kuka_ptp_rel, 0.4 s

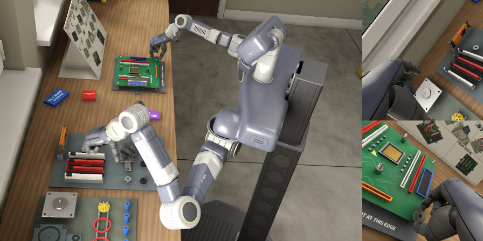R joints 63 79 -79 48 98 -61 -41, 596 -490 42, 0 0 -100, 94 33 0, 8, tips 13 30 124, 16 61 125, 6 44 70, -10 40 62, -21 39 56. L joints 80 84 -47 102 80 -98 15, 431 395 251, 1 1 -100, -100 0 -1, 72, tips 15 13 123, 15 -106 123, 6 -43 74, -10 -40 66, -21 -39 59. Torso joints 460. Base. Camera -51 1276 1293, 19 -73 -66, -93 -35 11

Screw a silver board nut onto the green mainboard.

R: PTP_REL {A1 0.54, A2 0.16, A3 -0.89, A4 1.24, A5 -0.53, A6 1.11, A7 2.55}
R: GRIP(0.0)
R: SET_middle({middle_x 0.1, middle_y 0.2, middle_z -3.3})
R: SET_ring({ring_x 0.2, ring_y 0.3, ring_z -3.2})
R: SET_little({little_x -0.5, little_y 0.1, little_z -2.0})
L: GRIP(72.2)
